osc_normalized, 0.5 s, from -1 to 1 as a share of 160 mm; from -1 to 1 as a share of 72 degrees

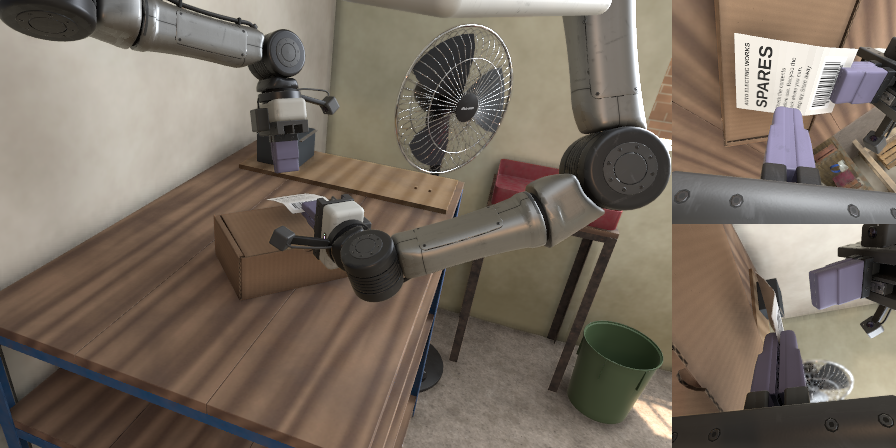R 210 0 969, 97 -24 1, -1 0 100, 0. L 295 -5 1015, -33 9 -94, -90 26 34, 0. Base. Camera -322 477 1329, 63 -62 -47, -67 -74 8

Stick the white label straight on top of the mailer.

[0.016, 0.085, -0.011, 0.002, 0.003, -0.016, 1.00, 0.000, 0.000, 0.000, 0.000, 0.000, 0.000, 1.00, 0.000, 0.000, 0.000]
